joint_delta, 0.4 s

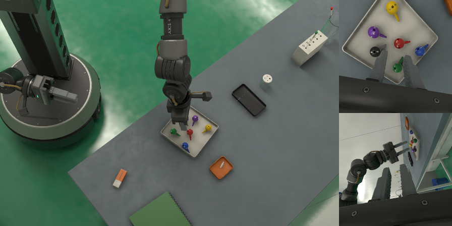R joints 46 -8 -78 89 -9 -17 -46, 408 334 145, 16 98 -9, 0 -9 -100, 18. L joints -37 112 0 91 -45 3 10, 418 700 62, 16 21 -96, 98 -11 14, 30. Torso joints 739. Camera 928 605 1246, -42 3 -91, -7 100 7

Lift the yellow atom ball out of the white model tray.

L553407524372449532743500
